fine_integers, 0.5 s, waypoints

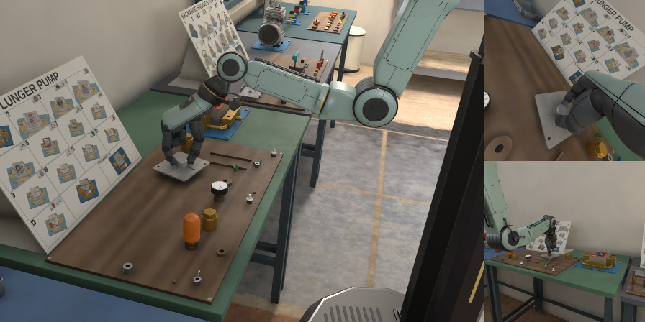R 628 -21 848, 0 0 -100, 97 23 0, 11, tips 19 34 148, 21 76 150, 8 53 78, -13 50 70. Base. Camera 496 1088 1458, -2 -88 -48, -100 -1 6
62810,-2112,84812,19449,24662,79,1130,1945,3436,14836,2093,7646,14987,817,5306,7770,-1336,4966,6973,0,0,0

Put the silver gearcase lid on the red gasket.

62811,-2212,85780,19558,24589,66,0,2158,5330,14325,2386,5739,14389,815,5385,7629,-1338,5215,6762,20,0,1
